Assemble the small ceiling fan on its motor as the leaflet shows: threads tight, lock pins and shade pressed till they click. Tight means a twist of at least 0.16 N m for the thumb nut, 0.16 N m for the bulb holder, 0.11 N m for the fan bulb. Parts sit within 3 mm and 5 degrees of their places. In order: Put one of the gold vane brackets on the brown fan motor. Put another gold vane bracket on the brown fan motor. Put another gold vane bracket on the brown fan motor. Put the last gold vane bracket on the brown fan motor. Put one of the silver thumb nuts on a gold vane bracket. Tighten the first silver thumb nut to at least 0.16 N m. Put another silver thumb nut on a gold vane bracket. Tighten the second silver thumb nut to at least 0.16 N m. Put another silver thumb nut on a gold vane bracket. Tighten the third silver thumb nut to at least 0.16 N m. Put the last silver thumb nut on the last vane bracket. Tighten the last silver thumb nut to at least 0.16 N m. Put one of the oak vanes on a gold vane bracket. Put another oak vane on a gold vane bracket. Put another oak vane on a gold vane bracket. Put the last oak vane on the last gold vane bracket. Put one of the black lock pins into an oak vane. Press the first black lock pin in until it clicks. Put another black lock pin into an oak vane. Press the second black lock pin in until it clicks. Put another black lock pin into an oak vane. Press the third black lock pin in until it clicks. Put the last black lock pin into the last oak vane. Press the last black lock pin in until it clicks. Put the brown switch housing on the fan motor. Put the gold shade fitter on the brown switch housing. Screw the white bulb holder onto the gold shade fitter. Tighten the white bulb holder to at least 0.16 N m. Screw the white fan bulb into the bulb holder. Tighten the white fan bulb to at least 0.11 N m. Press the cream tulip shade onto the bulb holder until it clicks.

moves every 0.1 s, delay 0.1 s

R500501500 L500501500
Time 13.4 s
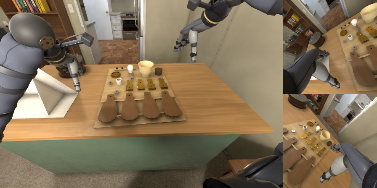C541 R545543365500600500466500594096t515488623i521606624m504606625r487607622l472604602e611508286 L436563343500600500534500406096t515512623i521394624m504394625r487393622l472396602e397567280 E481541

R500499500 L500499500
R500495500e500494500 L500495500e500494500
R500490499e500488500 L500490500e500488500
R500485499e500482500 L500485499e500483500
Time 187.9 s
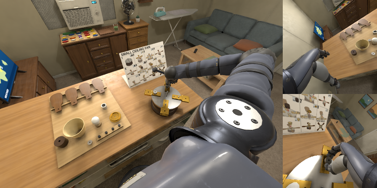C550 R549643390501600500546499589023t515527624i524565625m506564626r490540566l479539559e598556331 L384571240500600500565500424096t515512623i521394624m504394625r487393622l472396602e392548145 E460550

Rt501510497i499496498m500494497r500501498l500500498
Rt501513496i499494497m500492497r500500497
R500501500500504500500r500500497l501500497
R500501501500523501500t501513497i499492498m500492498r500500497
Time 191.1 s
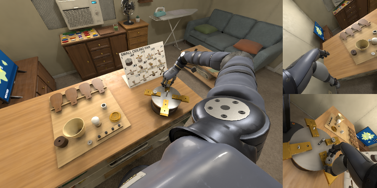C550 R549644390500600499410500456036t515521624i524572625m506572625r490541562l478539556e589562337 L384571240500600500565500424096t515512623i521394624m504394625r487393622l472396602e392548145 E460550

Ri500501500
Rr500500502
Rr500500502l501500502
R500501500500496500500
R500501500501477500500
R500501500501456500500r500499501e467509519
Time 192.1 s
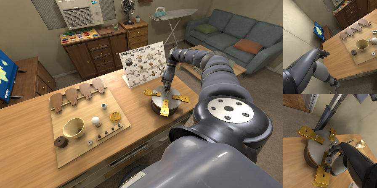C550 R549644390499600501474500403037t515521624i524572625m506572625r490540566l479539559e574567345 L384571240500600500565500424096t515512623i521394624m504394625r487393622l472396602e392548145 E460550

R501500500500443499500e486493506
R500501500500444499500
R500501501500444499500
R500501501500444499500
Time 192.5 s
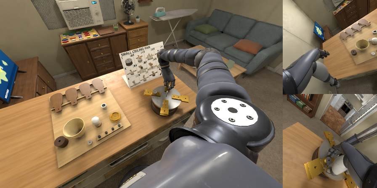C550 R549644390499600500555501417037t515521624i524572625m506572625r490540566l479539559e567565348 L384571240500600500565500424096t515512623i521394624m504394625r487393622l472396602e392548145 E460550

R500501500500444499500
R500501500500444500500
R500500500500445500500e523488491
R500501500500445500500
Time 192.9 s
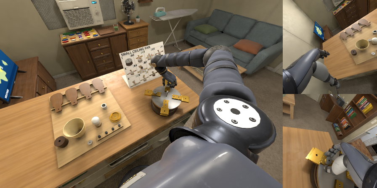C550 R549644390500600499599500486037t515521624i524572625m506572625r490540566l479539559e574561346 L384571240500600500565500424096t515512623i521394624m504394625r487393622l472396602e392548145 E460550

R499501500500445500500
R500501499501445500500
R500501499501445500500
R500501499500448500500t500504500i500497500m500496500
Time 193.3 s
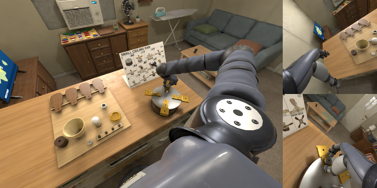C550 R549644390500600499577500564037t515521624i524572625m506572625r490540566l479539559e588557339 L384571240500600500565500424096t515512623i521394624m504394625r487393622l472396602e392548145 E460550

R500500500500467500500t500505500i500496500m500495500
Ri500496500m500495500
Rt500504500i500496500m500495500
Rt500504500i500496500m500495500
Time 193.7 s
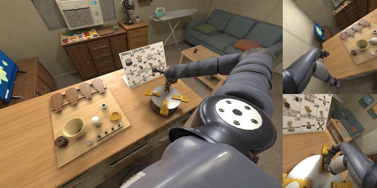C550 R548644390501600499546500589027t515525624i524568625m506567625r490540566l479539559e597556332 L384571241500600500565500424096t515512623i521394624m504394625r487393622l472396602e392548145 E460550

Rt500504500i500496500m500495500
Rt500499500i500496500m501500500
Ri500496500
Rt500502499i499500500m500498499
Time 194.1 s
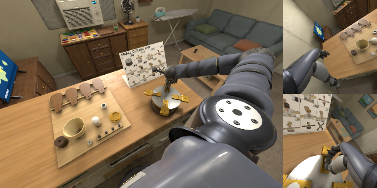C550 R549643390501600500546500589023t515526625i524564625m506565626r490540566l479539559e597556332 L384571240500600500565500424096t515512623i521394624m504394625r487393622l472396602e392548145 E460550

Rt501510498i499497499m499494498r500500498l500500499
Rt501516496i498494498m499491497r500500497l500500497
hold
R500501500500504500500i499494498r500500497l501501497
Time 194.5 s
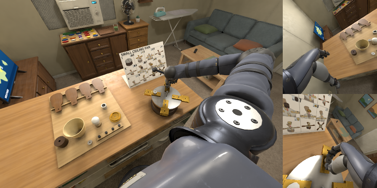C550 R549644390501600500546500589020t514528624i523564625m506563625r490540564l479539557e597556331 L384571240500600500565500424096t515512623i521394624m504394625r487393622l472396602e392548145 E460550

R501501500500523501500r500500497
R501501500500544501500l501501498
R501502501500554500500r500500497l500500498e463505528
R500501501499556499500t502515496i499494498l500500498
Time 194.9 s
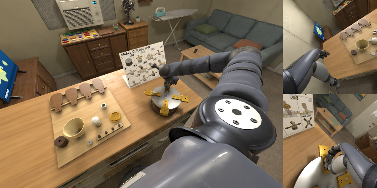C550 R549644390499600500580501560020t514528624i524563625m506562625r490540561l479541555e591557336 L384571240500600500565500424096t515512623i521394624m504394625r487393622l472396602e392548145 E460550

R501501500499556499500t502518495i499493498m500492497r500501497l500500498
R501502500500556500500t503519494i499492497m500491496l500501498
R501502500500557500500t503520494r500501498
R501501500499556500500i499492498r500501498l500501498e474506511
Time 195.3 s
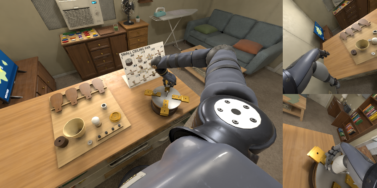C550 R549644390499600500598501481019t514528624i524563625m506562625r490541558l478541552e577560345 L384571240500600500565500424096t515512623i521394624m504394625r487393622l472396602e392548145 E460550

R501501500499556500500
R501501500500556500500
R501502500500556500500r500502499
R501502500500556500500
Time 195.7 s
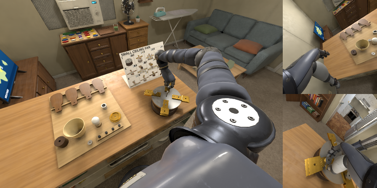C550 R549644390500600500551500414019t514529624i524563625m506562625r490541556l478542551e568564348 L384571240500600500565500424096t515512623i521394624m504394625r487393622l472396602e392548145 E460550

R501502499500556500500
R501502499500556501500
R501502499501555501500
R501502499501555500500
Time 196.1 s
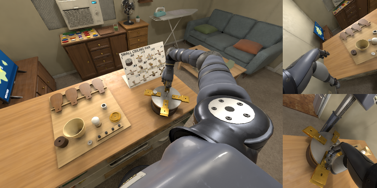C550 R548644390500600500470500405019t514528624i524563625m506562625r490543556l478542550e570567347 L384571240500600500565500424096t515512623i521394624m504394625r487393622l472396602e392548145 E460550

R501502499500556500500
R501502499500552501500t502515496i499494498m500493498
R501501499501533501500t501505499i500498499m500498499
Rt500499500i500501500m500501500
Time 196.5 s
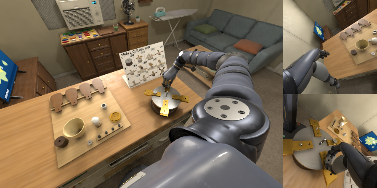C550 R548644390500600500412500453019t514528624i524563625m506563625r490543556l478542550e586564339 L384571240500600500565500424096t515512623i521394624m504394625r487393622l472396602e392548145 E460550

Rt501498500i500502500m500501499
R500502500500500500500t501497500i500503500m500503500
Rt501496500i500504500m500504500
Rt501494500i500507500m500507500r500498504l500499504
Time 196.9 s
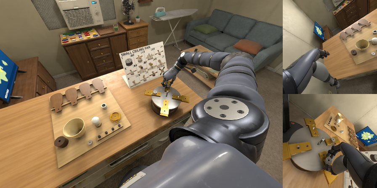C550 R549644390500600500410500457026t514525624i524566625m506566625r490543556l478542550e589562337 L384571240500600500565500424096t515512623i521394624m504394625r487393622l472396602e392548145 E460550

Rt501497500m500506500l500499503
Rr500498507l501498506
Rl500499502
Rl500500502
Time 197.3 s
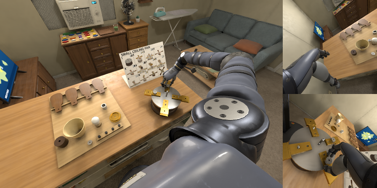C550 R548644390500600500410500457036t515521624i524572625m506572625r490541562l479540555e589563337 L384571240500600500565500424096t515512623i521394624m504394625r487393622l472396602e392548145 E460550

Rr500500502l500500502
Ri499500500r500500502
hold
Rr500500502l500500502
R500501500500496500500
R500501500500477500500
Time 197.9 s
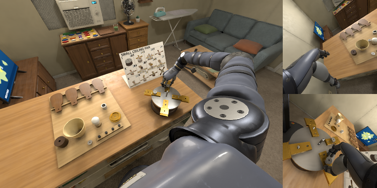C550 R549644390500600500410500456036t515521624i523572625m506572625r490540565l478540558e589563337 L384571240500600500565500424096t515512623i521394624m504394625r487393622l472396602e392548145 E460550

R500501500500456500500l501499501e465509521
R499501500500445499500
R499500501500443499500
R499501500500444499500
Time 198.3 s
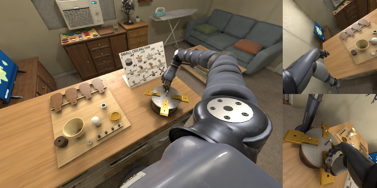C550 R549644390500600501446500416036t515521624i523572625m506572625r490540566l479539560e577565344 L384571240500600500565500424096t515512623i521394624m504394625r487393622l472396602e392548145 E460550

R500500500500444499500
R501500499500443499500
R500500500499443499500
R500501501499443499500
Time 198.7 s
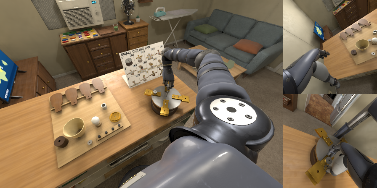C550 R549644390499600501526501403036t515521624i523572625m506572625r490540566l479539560e568565348 L384571240500600500565500424096t515512623i521394624m504394625r487393622l472396602e392548145 E460550

R500501501500444499500e510488498
R500501500500444500500
R500501499500444500500
R500501500500445500500
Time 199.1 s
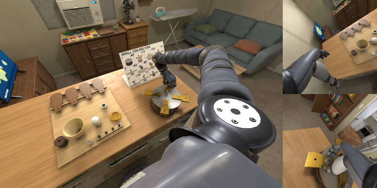C550 R549643390500600500590500456036t515521624i523572625m506572625r490540566l479539560e572561347 L384571240500600500565500424096t515512623i521394624m504394625r487393622l472396602e392548145 E460550

R499500500500445500500
R499501500501444500500
R500501500501444500500
R500501500500445500500
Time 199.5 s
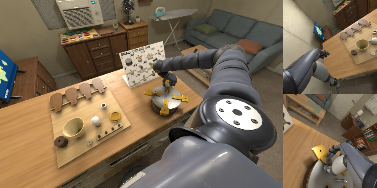C550 R549643390500600500593500538036t515521624i523572625m506572625r490540566l479539560e584558341 L384570240500600500565500424096t515512623i521394624m504394625r487393622l472396602e392548145 E460550

R500501499500449500500t500504500i500497500m500496500
R501501499501468500500t500505500m500495500
R501501500501488501500i500497500
Rt500504500i500497500m500495500
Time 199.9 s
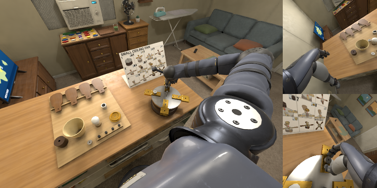C550 R549643390501600500547500588030t515524624i523570625m506569625r490540566l479539560e597556332 L384570241500600500565500424096t515512623i521394624m504394625r487393622l472396602e391548145 E460550

R500501501500501500500t500504500i500497500m500495500
Rt500504500i500497500m500495500
Rt500499500i500497500m499500500
Ri500497501m500501500
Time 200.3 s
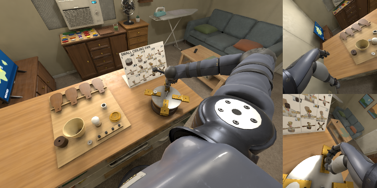C550 R549643390500600500546500589023t515527625i523566625m506565626r490540566l479539560e598556331 L384571240500600500565500424096t515512623i521394624m504394625r487393622l472396602e392548145 E460550

Ri500497501
Rt500502500i500501500m500499500
Rt501509498i500498498m500496498r500500499l500501499
Rt501511497i500497498m500495498r500500497l500500497
R500501500500504500500t501510498l501500497
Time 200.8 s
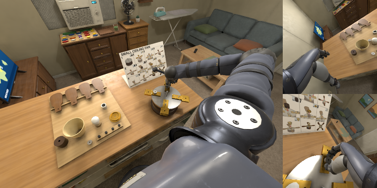C550 R549643390500600500546500589023t515527624i524565625m506564625r490540566l479539560e598556331 L384570240500600500565500424096t515512623i521394624m504394625r487393622l472396602e392548145 E460550

R500501501500523500500t500511497i499496499m500495498r500500497l501500497e485499515
R501502501500544500500t501512497i499495499m500494498r500500497l501501497
R501502501500554500500t501514496i499494499m499493498
R501501501499556500500t502517495m499492497r499500497l500500498
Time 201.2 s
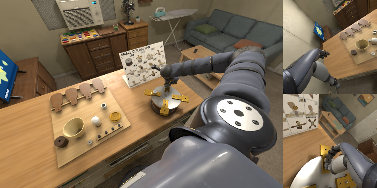C550 R549644390500600500573500569020t515528624i524563625m506564625r491540562l479539556e591556337 L384571241500600500565500424096t515512623i521394624m504394625r487393622l472396602e392548145 E460550

R501501500499557500500t503519494i499494498r499500497l500500498
R501502500499557500500t503520494i499493498m500491497l500500498
R501502500499556500500r500501497l500501498e470506514
R501502499500556500500t503519494
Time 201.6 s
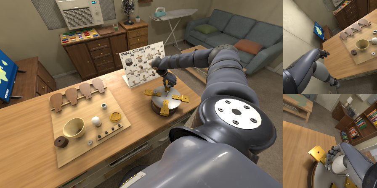C550 R549644390499600500600501492019t514529624i524563625m506563625r490540559l479540553e577560345 L384571240500600500565500424096t515512623i521394624m504394625r487393622l472396602e392548145 E460550

R501502499500557500500
R502502499499557500500m500491496r500501499l500501499
R502502499499556500500
R501502499500556500500
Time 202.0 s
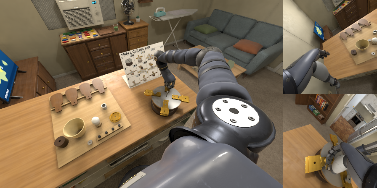C550 R549644390500600500560500420019t515529624i524563625m506563625r490541557l479541552e568564348 L384571240500600500565500424096t515512623i521394624m504394625r487393622l472396602e392548145 E460550

R501502499500556500500r500502499
R501502499500556501500
R501502499501556501500
R501502499501556500500
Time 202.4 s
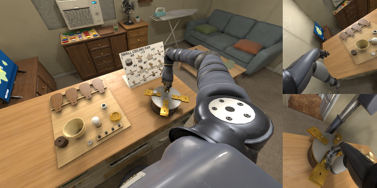C550 R549644390500600500481500402019t515528624i524562625m507563625r490543556l478542551e570567347 L384571240500600500565500424096t515512623i521394624m504394625r487393622l472396602e392548145 E460550

R501502499500556501500
R501502499500553501500t503515496i499495499m499494498
R501501499500533501500t501505499i500499499m500498499
R501501499501512501500t500499500i500501500m500501500
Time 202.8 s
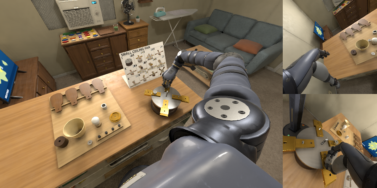C550 R548644390501600500415500447019t514529624i524562625m506564625r490543556l478542551e586564339 L384571240500600500565500424096t515512623i521394624m504394625r487393622l472396602e392548145 E460550

Rt501498500i500502500m501501500
Rt501497500i500503500m500503500
R500502500500500500500t501496500i500504500m500504500
Rt500494500i500507500m500506500r500498504l500500503
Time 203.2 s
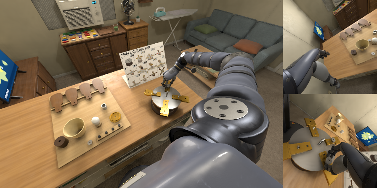C550 R549644390500600500410500456024t514526624i524565625m507566625r490543556l478542551e590563337 L384571240500600500565500424096t515512623i521394624m504394625r487393622l472396602e392548145 E460550

Rt500496500m500505500l500499503
Rt500498500r500498507l501498506
Rr500500504
Rr500500504l500500503
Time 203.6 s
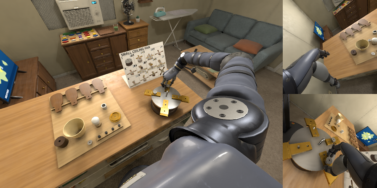C550 R549644390500600500410500456035t515521624i524571625m507572625r490541560l478540555e589563337 L384571240500600500565500424096t515512623i521394624m504394625r487393622l472396602e392548145 E460550

Rl500500502
Rr500500502
hold
Rr500499501l500499501
R500500500500496500500r500499501
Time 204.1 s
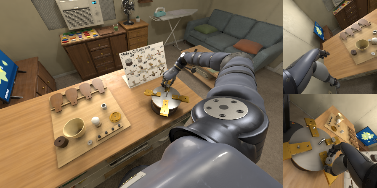C550 R549644390500600500410500456036t515521624i524571625m507572625r490541565l479540559e589563337 L384571240500600500565500424096t515512623i521394624m504394625r487393622l472396602e392548145 E460550

R501500500500476500500
R500501500500456500500e465510521
R499502501500446499500
R499501502500444499500
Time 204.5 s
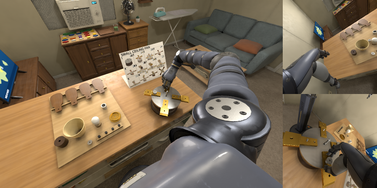C550 R549644390499600501437500422036t515521624i524572625m507572625r490540566l478539559e581565342 L384571240500600500565500424096t515512623i521394624m504394625r487393622l472396602e392548145 E460550

R499501500500443499500
R500500499500443499500
R501500499500443499500
R500501500500444499500e495491504
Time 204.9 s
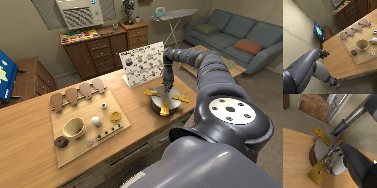C550 R549644390499600501516501401036t515521624i524572625m507572625r490540566l478539559e569567348 L384571240500600500565500424096t515512623i521394624m504394625r487393622l472396602e392548145 E460550

R500501501500444499500
R500501501500444499500
R500501500500444499500
R500500499500444499500
